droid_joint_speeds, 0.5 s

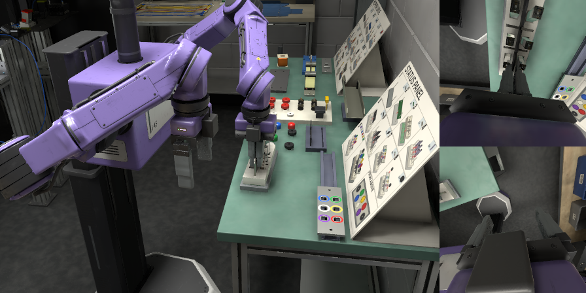R joints 158 79 55 120 -6 -145 100, 361 -340 202, 0 0 -100, 0 -100 0, 94. L joints 129 0 64 91 -25 -83 11, 417 -76 72, 0 1 -100, 100 7 1, 7. Torso joints 655. Camera 662 -1039 672, -29 82 -49, 95 31 -4

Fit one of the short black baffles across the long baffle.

[0.00, 0.00, 0.00, 0.00, 0.00, 0.00, 0.00, 0.00, 0.06, 0.03, 0.04, -0.02, 0.08, -0.07, 0.00, 0.91, 0.000]
